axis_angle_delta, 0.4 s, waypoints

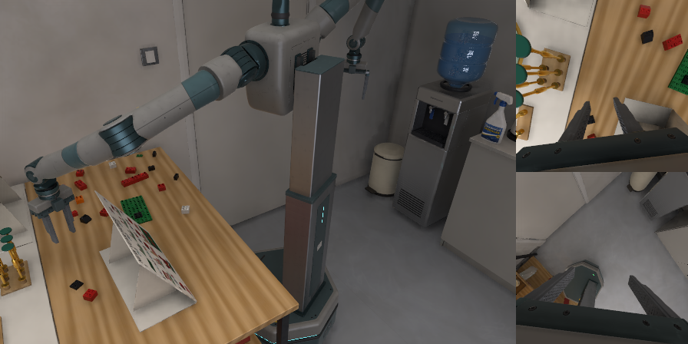R -43 -537 326, 0 0 -100, -95 -31 0, 128. L 456 758 135, 0 0 -100, 0 -100 0, 54. Base. Camera -672 1251 1030, 46 -71 -53, -84 -55 0

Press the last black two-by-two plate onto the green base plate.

right position: 0.0 0.0 0.0; rotation: 0.30 0.95 -0.07 0.1
left position: -10.8 6.6 -9.3; rotation: -0.02 0.01 1.00 7.9
base: 0.0 0.0 0.0
